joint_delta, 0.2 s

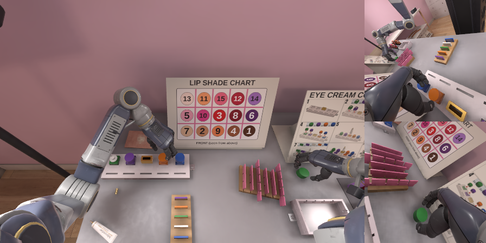R joints 95 30 -48 82 59 -94 -76, 346 -473 33, 0 0 -100, 83 56 0, 46, tips 15 16 125, 23 77 125, 7 78 125, -10 40 66, -21 39 60. L joints 24 35 -44 87 65 -111 -81, 395 76 96, 0 1 -100, 51 86 0, 43, tips 15 -18 125, 23 -76 125, 6 -76 126, -10 -40 66, -22 -39 60. Torso joints 609. Base. Head 0 53. Camera 107 -1 662, 60 0 -80, 0 -100 0

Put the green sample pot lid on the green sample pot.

R501493498492494509489490t501506499i500498500m500498500r500500499l500500499 L500500500501500500500501t500500500i500500500m500500500r500500500l500500500 B500500500
